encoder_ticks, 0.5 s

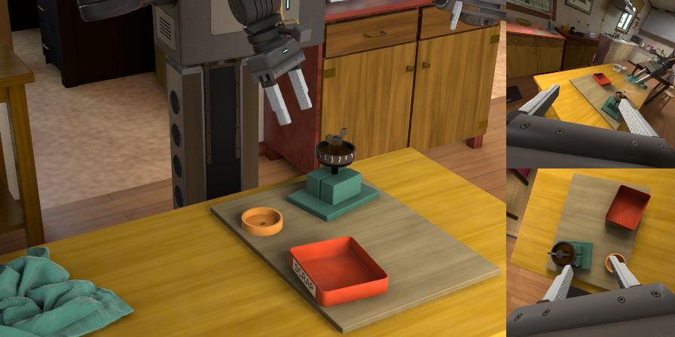R joints 103 28 -83 117 -83 -2 -32, 524 -111 223, 32 23 -92, 55 -84 -2, 68. L joints 17 66 16 130 -58 7 -83, 490 331 304, 66 -69 -30, -69 -72 11, 110. Torso joints 682. Base. Camera 1750 -778 812, -80 38 -45, 43 90 0
3223,2362,1108,3375,1104,2023,1679,68,2244,2799,2233,3523,1384,2132,1101,110,682,0,0,2048

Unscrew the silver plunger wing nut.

3339,2078,865,3086,1189,2295,1841,68,2247,2800,2231,3525,1385,2130,1103,110,682,0,0,2048
